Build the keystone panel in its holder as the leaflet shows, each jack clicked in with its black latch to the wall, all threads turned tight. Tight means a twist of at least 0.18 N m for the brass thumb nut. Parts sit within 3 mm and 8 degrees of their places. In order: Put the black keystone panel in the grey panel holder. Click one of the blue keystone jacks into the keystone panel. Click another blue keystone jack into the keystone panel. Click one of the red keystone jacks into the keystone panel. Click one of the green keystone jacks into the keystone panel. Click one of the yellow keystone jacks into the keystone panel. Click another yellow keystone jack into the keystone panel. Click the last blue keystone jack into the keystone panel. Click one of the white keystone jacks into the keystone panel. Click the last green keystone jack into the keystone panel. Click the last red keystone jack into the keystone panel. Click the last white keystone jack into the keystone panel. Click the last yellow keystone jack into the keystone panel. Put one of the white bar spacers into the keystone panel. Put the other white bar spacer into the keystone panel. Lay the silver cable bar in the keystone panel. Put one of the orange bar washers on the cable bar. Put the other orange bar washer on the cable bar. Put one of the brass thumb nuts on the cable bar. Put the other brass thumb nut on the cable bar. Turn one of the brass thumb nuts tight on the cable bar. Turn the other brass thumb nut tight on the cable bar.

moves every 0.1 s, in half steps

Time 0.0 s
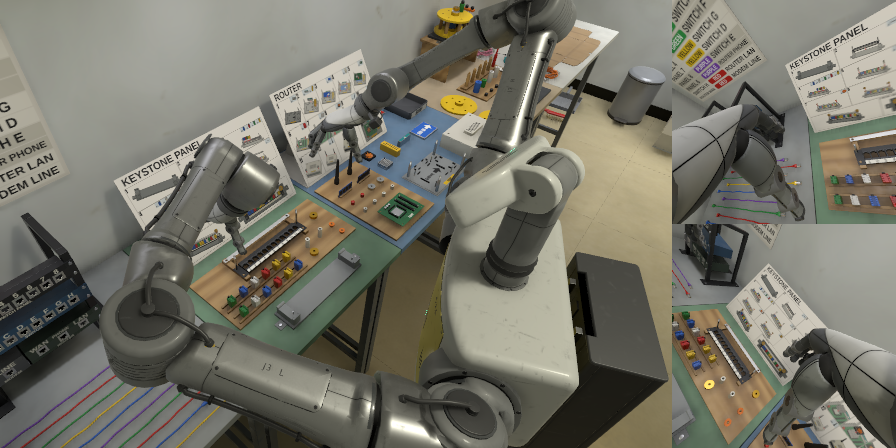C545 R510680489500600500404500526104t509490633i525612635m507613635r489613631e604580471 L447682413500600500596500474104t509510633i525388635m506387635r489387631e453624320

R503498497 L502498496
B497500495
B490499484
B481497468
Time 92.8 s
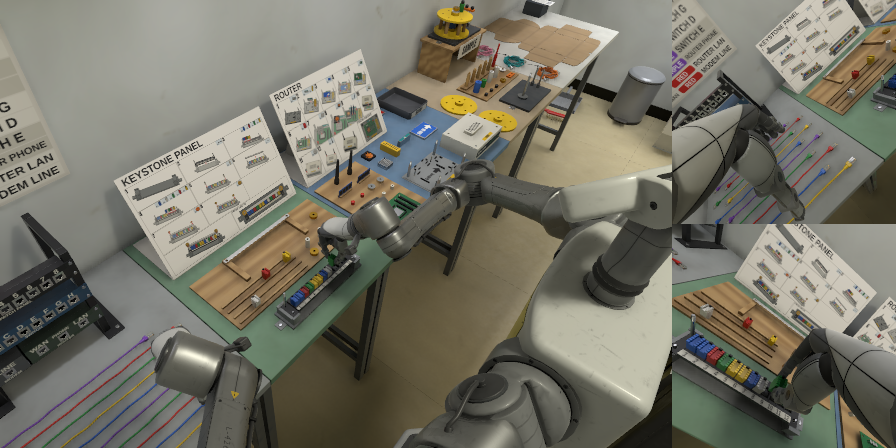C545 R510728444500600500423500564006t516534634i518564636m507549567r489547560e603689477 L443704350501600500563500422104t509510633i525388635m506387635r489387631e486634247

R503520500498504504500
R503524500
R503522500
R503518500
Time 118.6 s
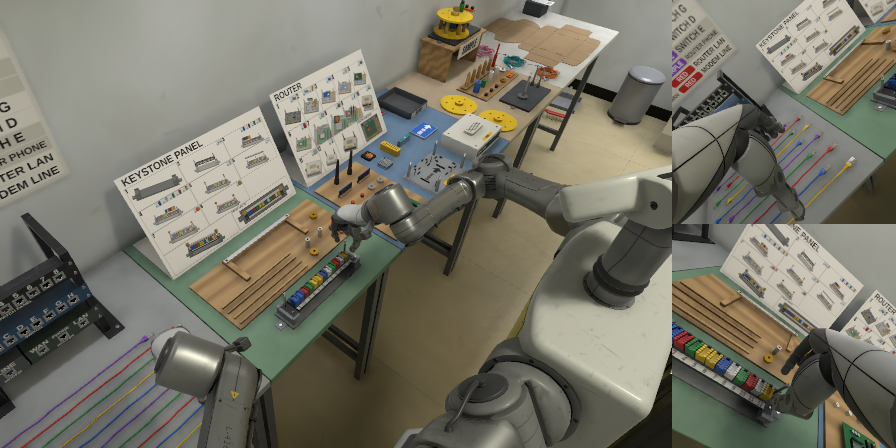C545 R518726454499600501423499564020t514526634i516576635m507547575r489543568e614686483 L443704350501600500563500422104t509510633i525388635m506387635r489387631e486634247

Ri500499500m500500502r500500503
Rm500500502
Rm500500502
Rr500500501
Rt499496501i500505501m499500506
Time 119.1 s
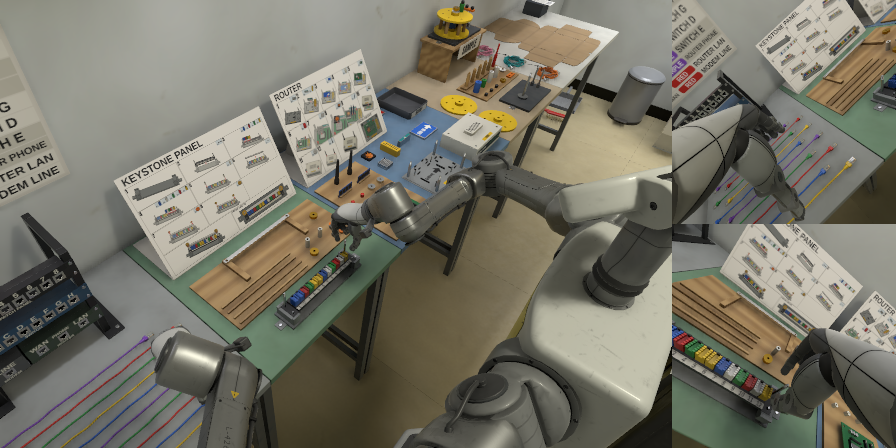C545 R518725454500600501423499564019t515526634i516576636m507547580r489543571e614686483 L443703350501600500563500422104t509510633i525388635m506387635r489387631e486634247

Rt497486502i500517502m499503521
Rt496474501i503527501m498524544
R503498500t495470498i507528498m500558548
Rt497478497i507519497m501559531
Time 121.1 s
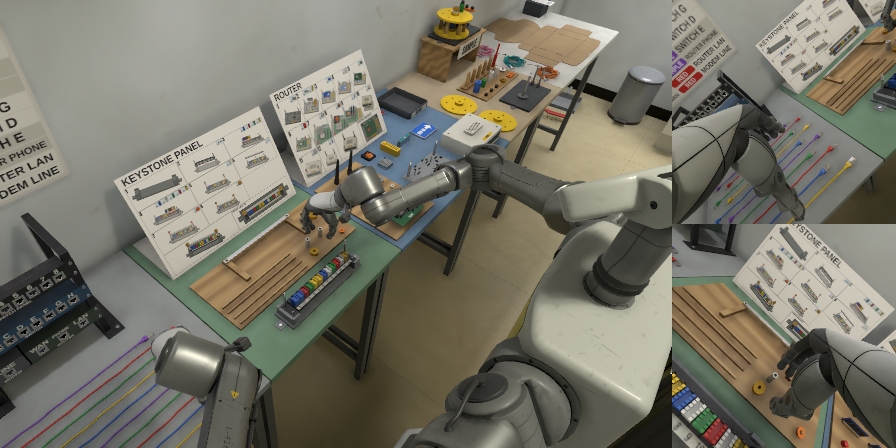C545 R500728466500600501411500545039t514523634i526579636m507576635r489543571e608681483 L443704350501600500563500422104t509510633i525388635m506387635r489387631e486634247

R488506511499478501500t501509500i500493499m500495500
R488506511500478500500t500503500i500494500m500496500
R487506512500478500500t501503500i500496500
R487506512500480500500t500503499i500498500m500497499
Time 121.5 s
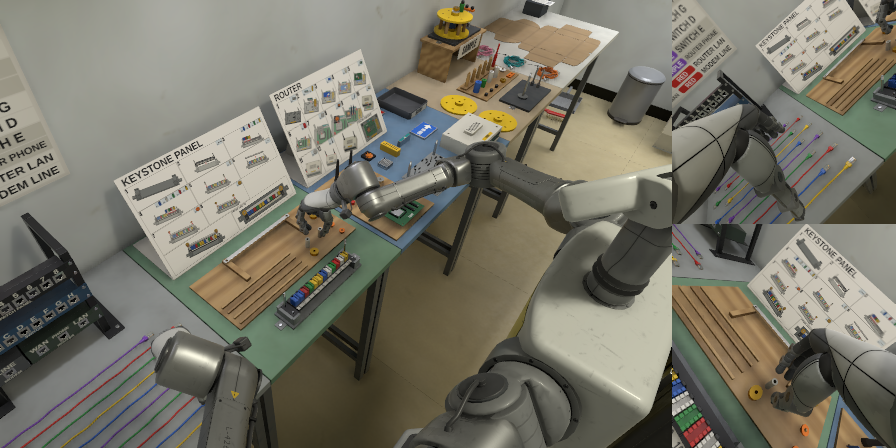C545 R497729468500600501405500530026t515529634i526572635m507571635r489543571e608679484 L443704350501600500563500422104t509510633i525388635m506387635r489387631e486634247

R488506511500480500500t501515496i499494498m500493497r500501498
R488506511499478501500t499500500i499500500m501500500r500501500
R490504509499480501500t500508498i499495499m500497499r500500499
R491506508500482500500t499494502i501502501m500504502r500500501
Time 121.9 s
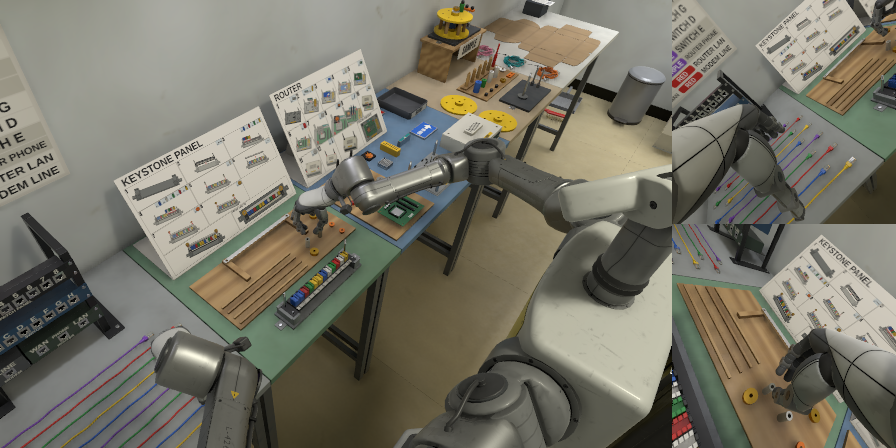C545 R494731470500600500401500516015t516536633i525568634m507567634r489544570e607677484 L443704350500600500563500422104t509510633i525388635m506387635r489387631e486634247

R493512507500486500500
R494516505500490500500r500500501
R498518504m500501500
R501518501500496500500t500499500
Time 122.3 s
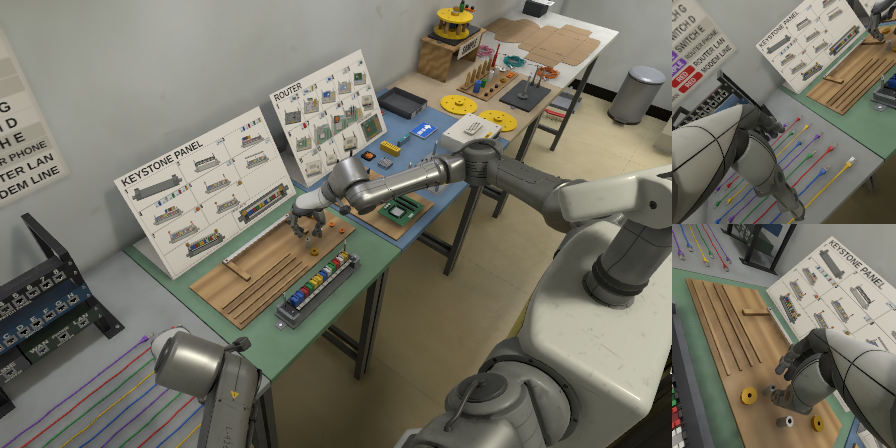C545 R492734471501600500400501509023t515531634i526570635m507571635r489544571e605677484 L443704350501600500563500422104t509510633i525388635m506387635r489387631e486634247

R503516500
R503510500
hold
hold
hold
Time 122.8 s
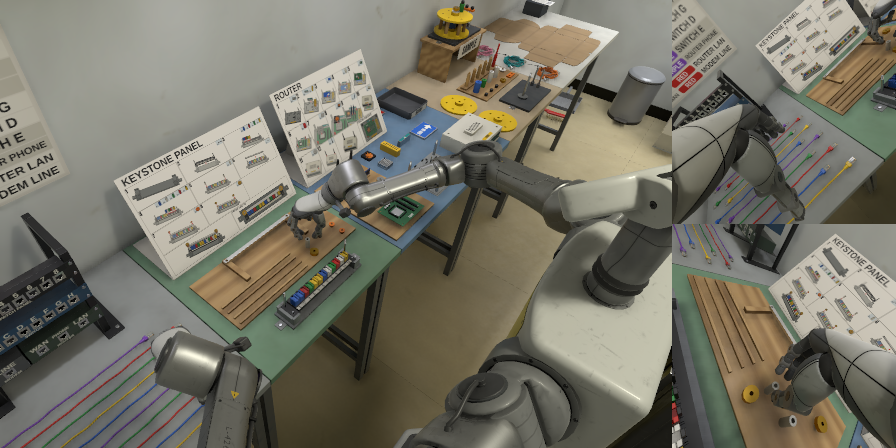C545 R492736471501600500400501508023t515531634i526570635m507571635r489544571e605678483 L443704350501600500563500422104t509510633i525388635m506387635r489387631e486634247

R503512500t500503500i500497500m500497500
R503524500t501505500i500495500m500495500
R504526499m500495500
R503518500t501504500i500495500m500495500
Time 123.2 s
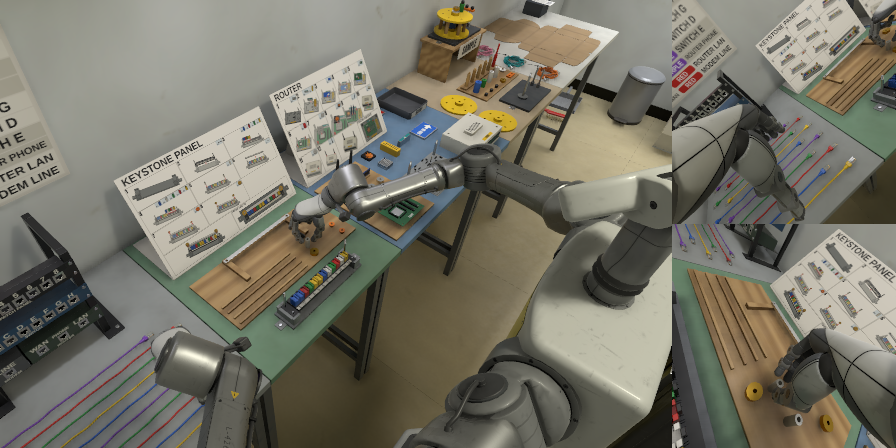C545 R492740471501600500400501508015t516535634i526566635m507566635r489544571e605680482 L443704350501600500563500422104t509510633i525388635m506387635r489387631e486634247

R503510500t501504500i500495500m500495500
Ri500495500m500495500
Rt501504500i500495500m500495500
Rt500499500m500495500
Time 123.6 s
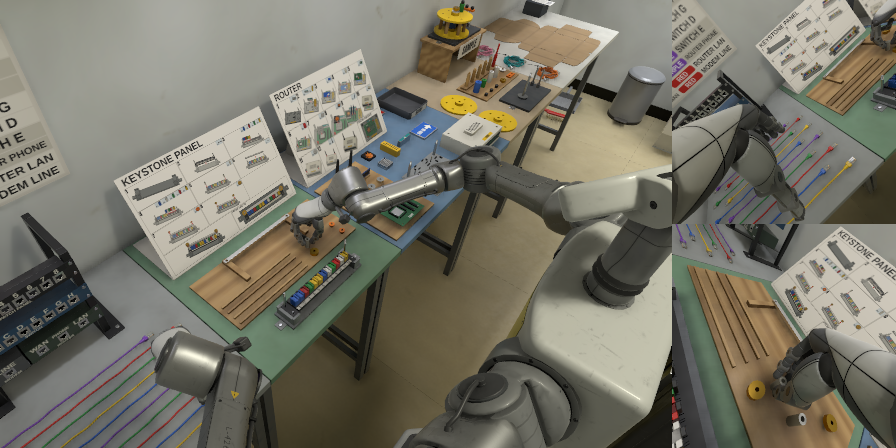C545 R492742471501600500400501508007t516538634i526561636m507560636r489544571e605681482 L443704350501600500563500422104t509510633i525388635m506387635r489387631e486634247

Ri499500500m500495500
Rt500505499i499497499m500499499
Rt501511497i499496498m500499498r500500497
R503496500t501511497
